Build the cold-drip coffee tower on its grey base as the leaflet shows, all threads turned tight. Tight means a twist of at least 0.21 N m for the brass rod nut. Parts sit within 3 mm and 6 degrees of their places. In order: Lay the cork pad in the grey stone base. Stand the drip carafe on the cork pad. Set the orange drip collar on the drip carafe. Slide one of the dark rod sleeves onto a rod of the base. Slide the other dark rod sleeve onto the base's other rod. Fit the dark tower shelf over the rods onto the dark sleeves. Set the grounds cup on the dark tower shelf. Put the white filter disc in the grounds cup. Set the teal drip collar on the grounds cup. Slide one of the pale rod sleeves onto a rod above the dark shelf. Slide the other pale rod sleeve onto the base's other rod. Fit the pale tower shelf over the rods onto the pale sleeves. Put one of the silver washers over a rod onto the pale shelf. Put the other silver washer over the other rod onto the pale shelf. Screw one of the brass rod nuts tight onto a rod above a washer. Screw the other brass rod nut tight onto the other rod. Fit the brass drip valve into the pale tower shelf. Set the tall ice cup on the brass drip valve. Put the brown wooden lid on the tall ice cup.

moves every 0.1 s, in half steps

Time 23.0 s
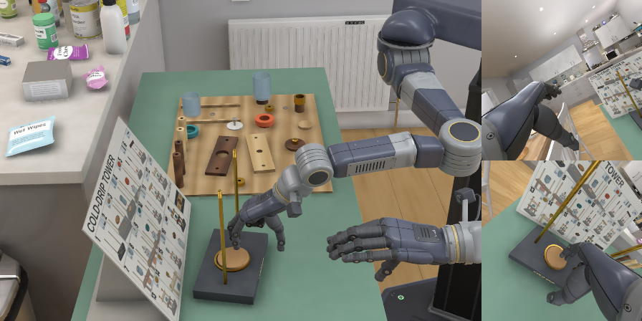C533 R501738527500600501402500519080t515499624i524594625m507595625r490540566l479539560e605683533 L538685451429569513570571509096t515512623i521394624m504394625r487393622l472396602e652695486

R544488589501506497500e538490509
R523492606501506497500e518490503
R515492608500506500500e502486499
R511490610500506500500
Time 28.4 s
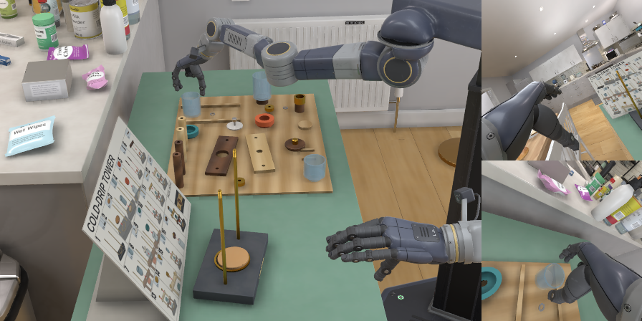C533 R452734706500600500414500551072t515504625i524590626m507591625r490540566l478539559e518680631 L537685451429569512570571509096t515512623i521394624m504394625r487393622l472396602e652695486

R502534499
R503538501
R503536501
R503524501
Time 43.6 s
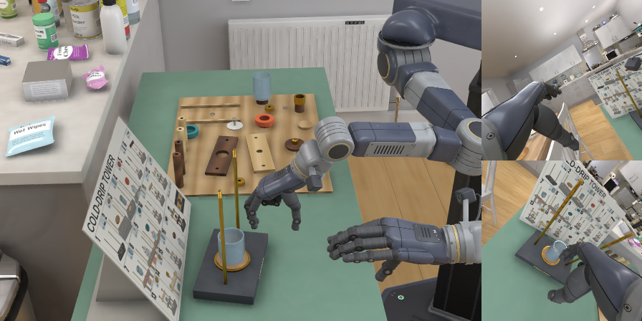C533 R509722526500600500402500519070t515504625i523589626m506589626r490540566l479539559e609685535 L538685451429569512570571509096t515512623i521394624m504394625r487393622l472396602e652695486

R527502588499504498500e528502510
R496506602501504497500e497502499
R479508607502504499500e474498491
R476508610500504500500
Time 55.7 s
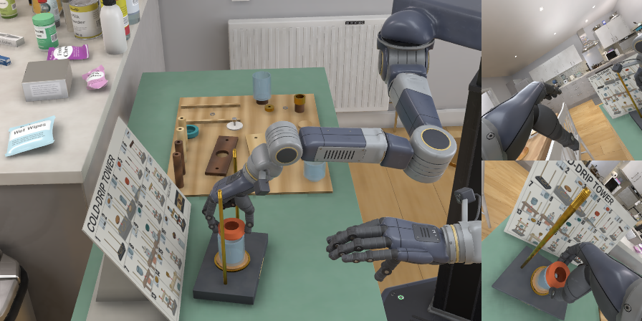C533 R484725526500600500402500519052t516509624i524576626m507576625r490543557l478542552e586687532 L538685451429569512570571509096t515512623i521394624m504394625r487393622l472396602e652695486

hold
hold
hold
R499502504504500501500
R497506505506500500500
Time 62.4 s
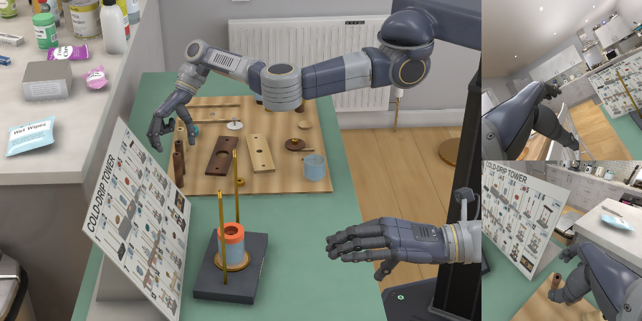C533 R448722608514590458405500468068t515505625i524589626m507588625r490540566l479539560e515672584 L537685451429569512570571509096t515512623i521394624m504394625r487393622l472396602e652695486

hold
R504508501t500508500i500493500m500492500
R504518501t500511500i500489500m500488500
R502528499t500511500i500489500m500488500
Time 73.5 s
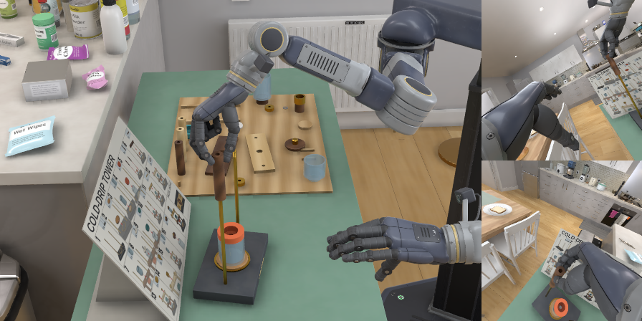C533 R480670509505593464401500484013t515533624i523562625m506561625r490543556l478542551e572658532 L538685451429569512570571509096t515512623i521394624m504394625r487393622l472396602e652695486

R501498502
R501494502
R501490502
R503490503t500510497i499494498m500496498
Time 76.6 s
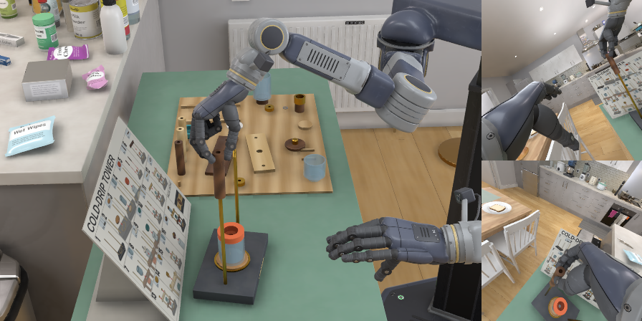C533 R481669508506594466401501485014t514532624i524561625m506561625r490543556l478542551e572657532 L538685451429569512570571509096t515512623i521394624m504394625r487393622l472396602e652695486

R499510503499500498500
R499512503
R501510502501500497500
Rt501512497i499493498
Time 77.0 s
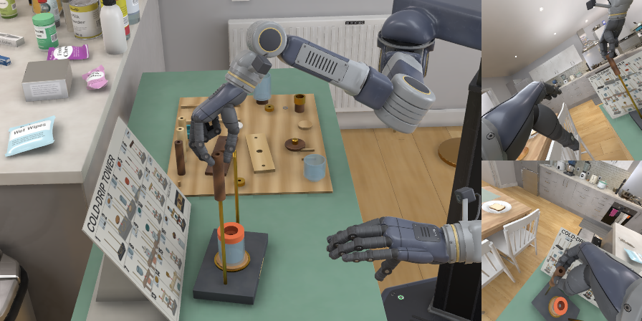C533 R480670509507594466401502485014t515532624i524561625m506561624r490543556l478542551e571657532 L538685451429569512570571508096t515512623i521394624m504394625r487393622l472396602e652695486

R503508501t501514496m500494498
Rt501515495i498492497
Rm500493498
hold
R503502501
R503498501
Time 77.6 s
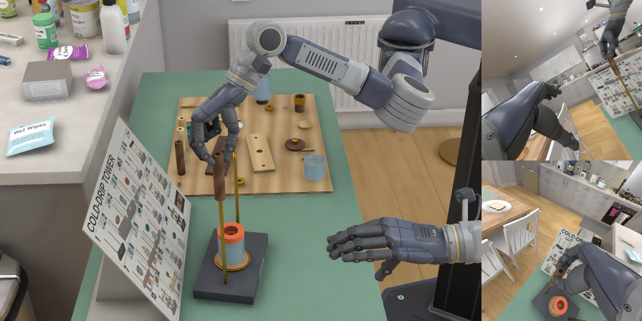C533 R480670509507594466401502485013t515533624i523561625m507562625r490543556l478542551e571657532 L538685451429569512570571509096t515512623i521394624m504394625r487393622l472396602e652695486

R503494501
R503490501
R503490501
hold
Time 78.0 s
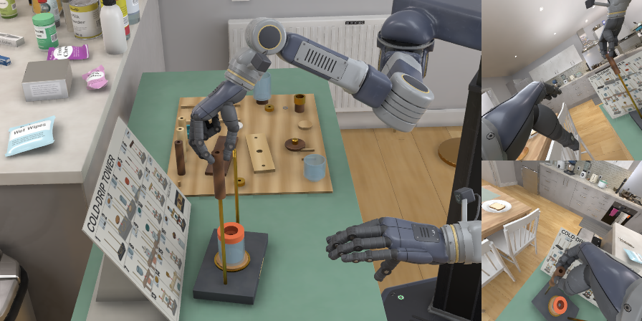C533 R480669509507594466401502485013t515533624i523561625m507562625r490543556l478542551e571657533 L537685451429569512570571509096t515512623i521394624m504394625r487393622l472396602e652695486

hold
hold
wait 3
R503502501
R504508499501500502500
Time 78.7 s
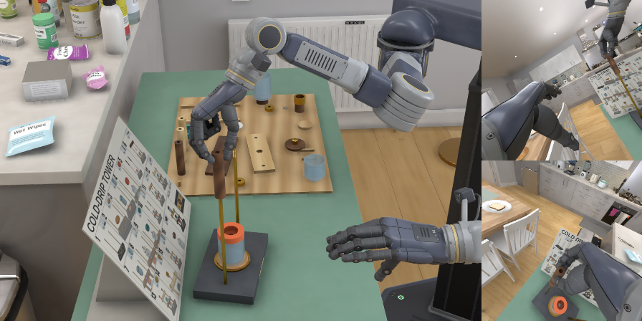C533 R480669508507594466401502485013t515533624i523561625m507562625r490543556l478542551e571657533 L537685451429569512570571509096t515512623i521394624m504394625r487393622l472396602e652695486

R504512499
R504510501
R503510503
hold
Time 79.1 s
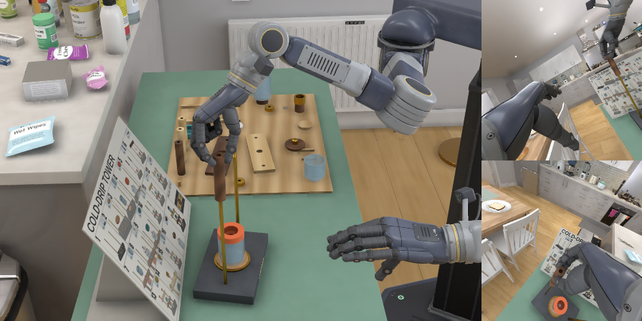C533 R481671508506594467401501485014t514533624i523561625m507562625r490543556l478542551e572658532 L538685451429569512570571509096t515512623i521394624m504394625r487393622l472396602e652695486

R500502500
hold
Rt503515496
R503496503500500500500
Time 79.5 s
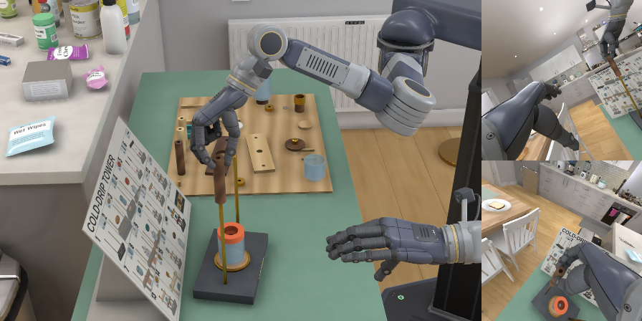C533 R481672508507594467401502485014t515533624i523561625m507561625r490543556l478542551e572659532 L537685451429569512570571509096t515512623i521394624m504394625r487393622l472396602e652695486

R503510501
R503532501
R503550501e509528495
R503560501e509532495
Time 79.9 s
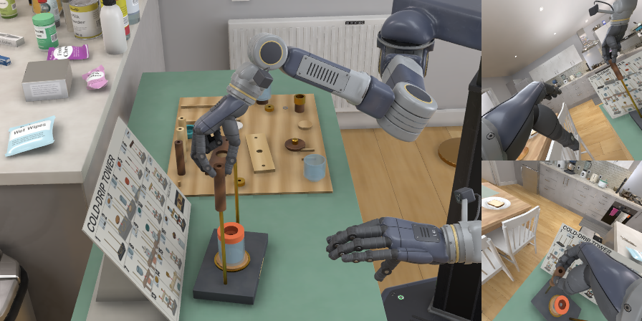C533 R481678508507594467401502485014t515533624i523561625m507561625r490543556l478542551e573662531 L537685451429569512570571509096t515512623i521394624m504394625r487393622l472396602e652695486

R503566501e513536496
R503566501
R504566501
R504566499
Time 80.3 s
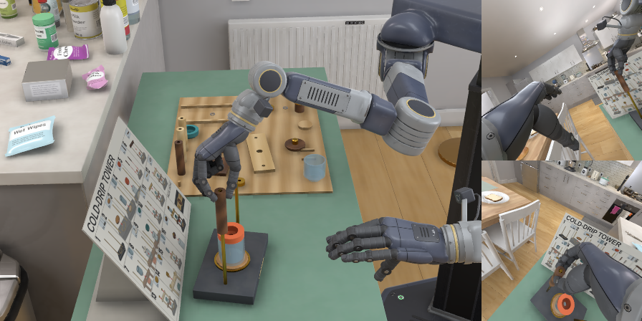C533 R481693508507594467401502485014t516533624i523561625m507561625r490543556l478542551e576670531 L537685451429569512570571509096t515512623i521394624m504394625r487393622l472396602e651695485

R504568499
R504566501e507534502
R503566501t501515495m499492497e511532503
R503566501
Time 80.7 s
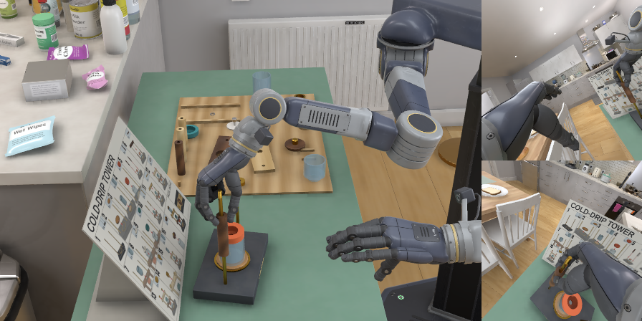C533 R481707508507594467401502485014t515533624i523561625m506561625r490543556l478542551e578678531 L537685451429569512570571508096t515512623i521394624m504394625r487393622l472396602e652695486

R504568499
R502566499
R503558501
R504542501
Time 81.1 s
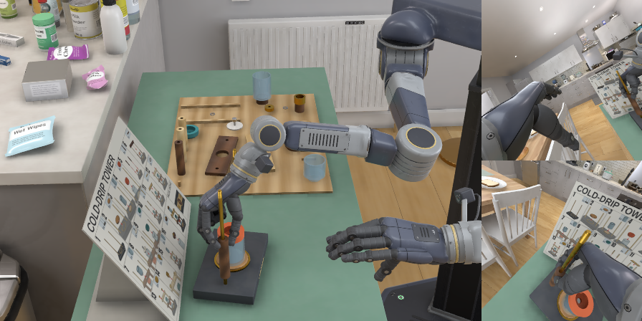C533 R481722508507594467401502485013t515533624i523561625m506561625r490543556l478542551e579686532 L537685451429569512570571509096t515512623i521394624m504394625r487393622l472396602e652695486

R503526501
R503518501
R502510499e500500500
hold
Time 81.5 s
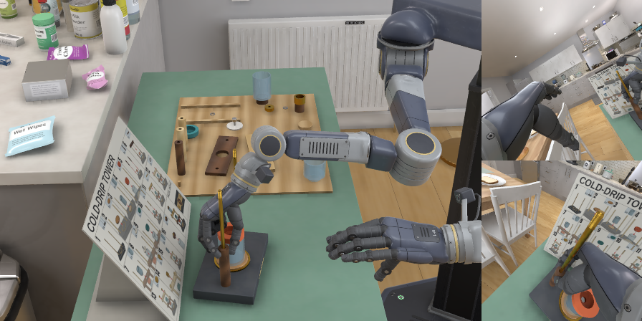C533 R481726508507594467401501485013t515533624i523561625m506561625r490543556l478542551e580689533 L537685451429569512570571509096t515512623i521394624m504394625r487393622l472396602e652695486

R504500501
hold
hold
Rt500507498i500496499m500496499
Rt500501500i500499500m500499500
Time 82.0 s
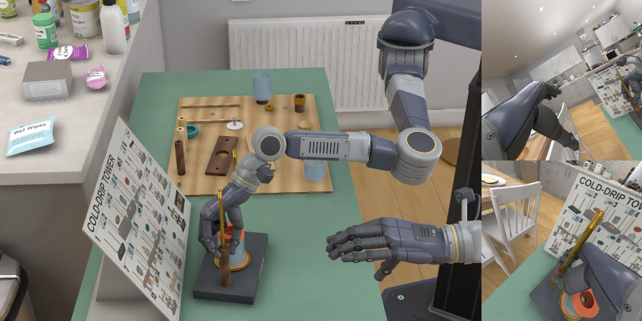C533 R481726508506594467401501485014t515533624i524562625m506562625r490543556l478542551e580688533 L537685451429569512570571509096t515512623i521394624m504394625r487393622l472396602e652695486

Rt500498500i500501500m500502500
Rt500497500i499503500m500503500
Rt500496500i499504500m500504500
Rt500492500i500508500m500508500r500499502l500499501
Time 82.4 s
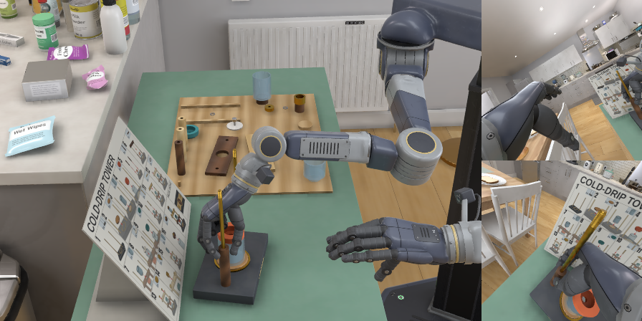C533 R481727508507594467401502485022t515529624i523566625m506566625r490543556l478542551e580688533 L538685451429569512570571509096t515512623i521394624m504394625r487393622l472396602e652695486

R501498502t500493500m500508500r500499504l501497503
Ri501504500m500505500l501498505
Rm501501500r500499506l501499503
Rr500499505l500500502
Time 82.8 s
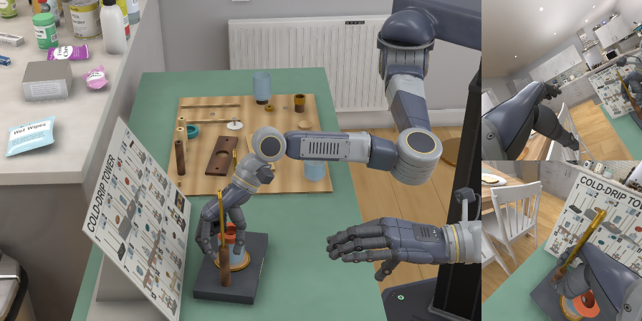C533 R481727508507594467401502485033t514523624i524571625m506572625r490541562l479539555e580688533 L538685451429569512570571509096t515512623i521394624m504394625r487393622l472396602e652695486

R501484502r500499505l500500502
R501462502r500500502
R501434502r500500502
R501408502l501500502e487450492
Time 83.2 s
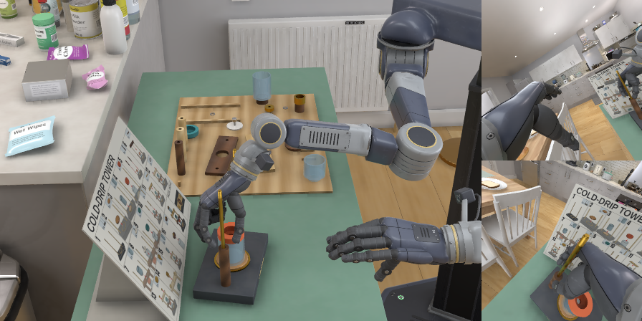C533 R481716508507594467401502485034t514523624i524571625m507572625r490540566l478539557e579685532 L537685451429569512570571509096t515512623i521394624m504394625r487393622l472396602e652695486

R501394504e487438492
R503390503
R503390501l500500501
R500390500
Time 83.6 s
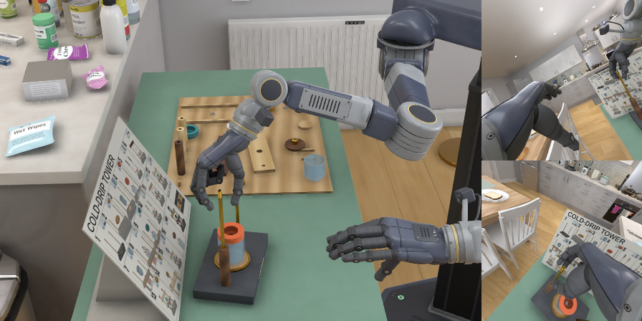C533 R481692508507594467401502485034t514523624i524571625m507572625r490540566l479539559e577672531 L538685451429569512570571509096t515512623i521394624m504394625r487393622l472396602e652695486

R497404516500498500500e478440505
R491428538500496500500e471452507
R484462564498494501500e463470509
R475502589496492499500e459488511
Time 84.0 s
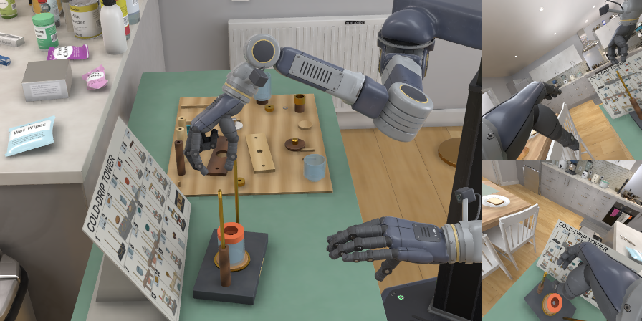C533 R478680518508594467402501481034t515523624i524571625m507572625r490540566l479539559e571662532 L538685451429569512570571509096t515512623i521394624m504394625r487393622l472396602e652695486

R473526601496492499500e452500513
R471532601497492499500e448500516
R473532601497490499500e438496523
R475530602498490501500e434496529
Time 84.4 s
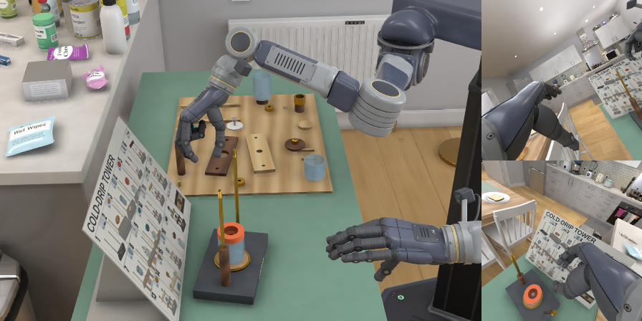C533 R472687540511593465403502475034t515523624i524571625m507572625r490540566l479539559e559661536 L537685451429569512570571509096t515512623i521394624m504394625r487393622l472396602e652695486

R475530602498492501500
R473532603496492499500
R473532603496492499500
R473530601498492501500
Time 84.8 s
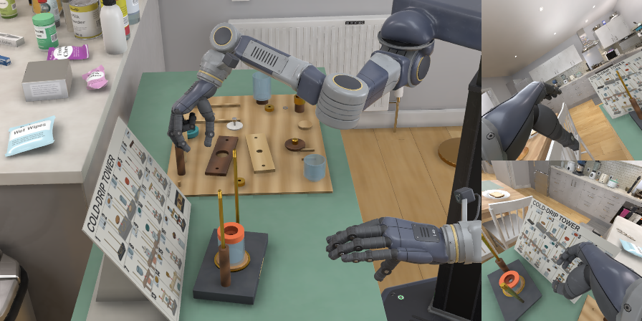C533 R465694563513592463405501469034t515523624i524571625m507572625r490540566l479539559e543661545 L537685451429569512570571509096t515512623i521394624m504394625r487393622l472396602e652695486

R473530601498490501500e427504562
R475530602497490499500e430504570
R475530602497492499500e435508575
R475530600498492501500
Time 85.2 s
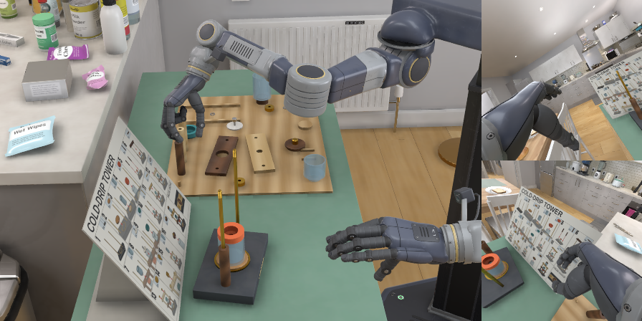C533 R459702585516591463408501462034t515523624i524571625m507572625r490540566l479539559e527663560 L537685451429569512570571508096t515512623i521394624m504394625r487393622l472396602e652695486

R475530600498492501500
R475530600497492499500
R475530600497492499500
R475530600496492501500
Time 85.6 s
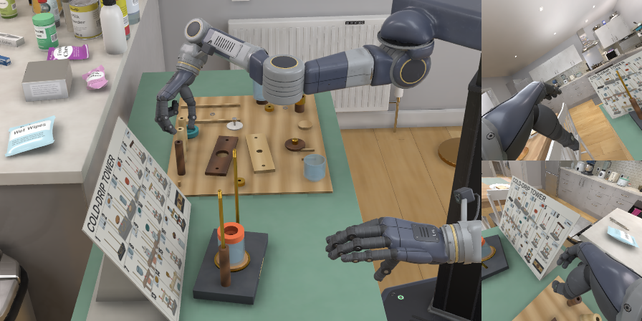C533 R453709607520590462410501455034t515523624i524571625m507572625r490540566l479539559e516666582 L537685451429569512570571509096t515512623i521394624m504394625r487393622l472396602e652695486

R477534593496492501500e476516606
R481544579498494501500e484516597
R486550557500496500500
R494550529
